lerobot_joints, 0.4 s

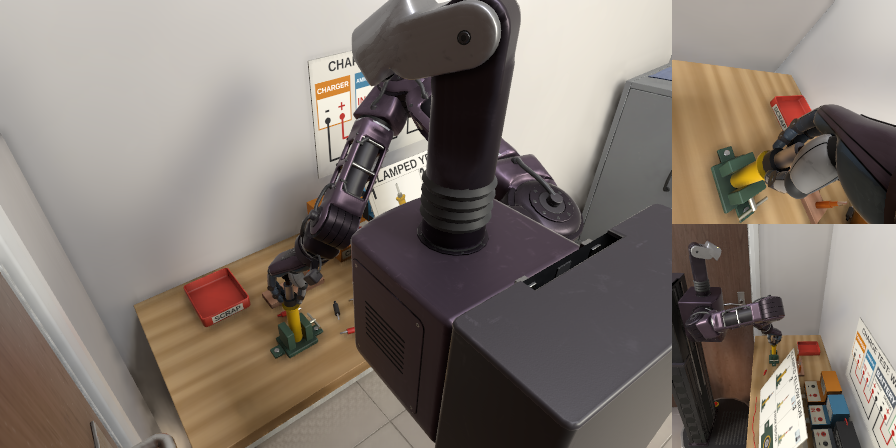R joints 113 10 -127 134 39 -55 110, 364 62 127, -1 0 -100, 81 59 -1, 20, tips 12 23 104, 20 56 105, 5 55 105, -8 34 53, -17 33 48. Torso joints 655. Base. Camera -190 265 697, 71 -40 -58, -52 -85 -6
{"j1.pos": 113.3, "j2.pos": 10.3, "j3.pos": -127.2, "j4.pos": 133.7, "j5.pos": 39.3, "j6.pos": -54.9, "j7.pos": 109.8, "grip.pos": 25, "thumb_x.pos": 12.4, "thumb_y.pos": 22.8, "thumb_z.pos": 104.1, "index_x.pos": 20.1, "index_y.pos": 55.8, "index_z.pos": 105.3, "middle_x.pos": 5.0, "middle_y.pos": 55.0, "middle_z.pos": 104.8, "ring_x.pos": -8.1, "ring_y.pos": 33.8, "ring_z.pos": 52.7, "little_x.pos": -17.1, "little_y.pos": 32.7, "little_z.pos": 47.6, "t1.pos": 654.7, "forward.pos": 0.0, "left.pos": 0.0, "turn_left.pos": 0.0}

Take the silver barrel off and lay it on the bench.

{"j1.pos": 121.8, "j2.pos": 10.2, "j3.pos": -141.5, "j4.pos": 121.5, "j5.pos": 31.7, "j6.pos": -2.7, "j7.pos": 73.6, "grip.pos": 6, "thumb_x.pos": 14.0, "thumb_y.pos": 37.4, "thumb_z.pos": 99.3, "index_x.pos": 18.9, "index_y.pos": 47.1, "index_z.pos": 103.2, "middle_x.pos": 5.0, "middle_y.pos": 47.2, "middle_z.pos": 101.9, "ring_x.pos": -8.1, "ring_y.pos": 33.7, "ring_z.pos": 49.5, "little_x.pos": -17.1, "little_y.pos": 32.7, "little_z.pos": 44.5, "t1.pos": 653.8, "forward.pos": 0.0, "left.pos": 0.2, "turn_left.pos": 0.0}
